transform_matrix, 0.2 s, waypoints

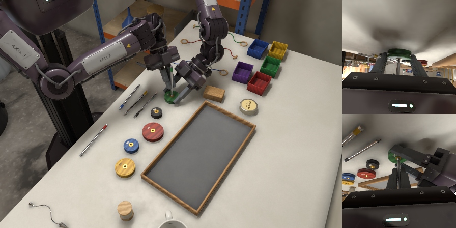R 415 134 866, 53 -20 -82, 35 93 0, 7. L 422 132 819, -27 -75 -60, 94 -34 0, 54. Camera 846 -446 1571, -38 51 -77, 81 59 0
right matrix: -0.768 0.355 0.532 0.415 0.294 0.935 -0.200 0.134 -0.569 0.003 -0.823 0.866; gripper: 0.007
left matrix: 0.202 0.940 -0.274 0.422 0.562 -0.340 -0.754 0.132 -0.802 -0.002 -0.597 0.819; gripper: 0.054

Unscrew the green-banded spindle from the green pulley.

right matrix: -0.804 0.213 0.555 0.415 0.176 0.977 -0.120 0.134 -0.568 0.002 -0.823 0.865; gripper: 0.000
left matrix: 0.203 0.941 -0.272 0.423 0.566 -0.340 -0.751 0.133 -0.799 -0.002 -0.602 0.819; gripper: 0.045
